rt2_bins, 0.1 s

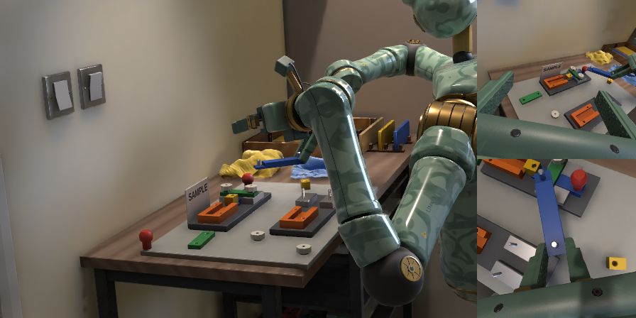R 509 -134 972, 43 34 -84, 63 -78 0, 24. L 423 294 1134, 76 -60 -27, -62 -78 0, 110. Base. Camera -116 1630 1394, 40 -89 -22, -92 -40 -7

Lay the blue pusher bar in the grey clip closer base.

0 122 130 128 128 128 150 222 128 128 128 128 128 128 0 128 128 128
